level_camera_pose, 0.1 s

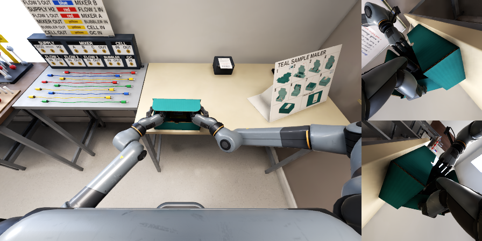R 86 513 441, 0 -1 100, -100 -1 0, 0, tips 17 44 120, 24 58 124, 6 57 123, -13 57 119. L -113 514 439, -1 0 100, -100 1 -1, 9, tips 15 -33 122, 25 -59 123, 6 -59 122, -14 -64 118. Base. Head 0 55. Camera 1483, 0 82 57, 100 0 0
R521628360500499600400499500000t500500500i500500500m500500500r500500500 L472628360499500600400501499009t500500500i500500500m500500500r500500500 B500500500 E500500

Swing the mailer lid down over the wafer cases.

R521629360500501600400500500000t509528484i498479490m500494498r500504502 L471628352499500600400501499013t501502499i500496501m500496501r500499502
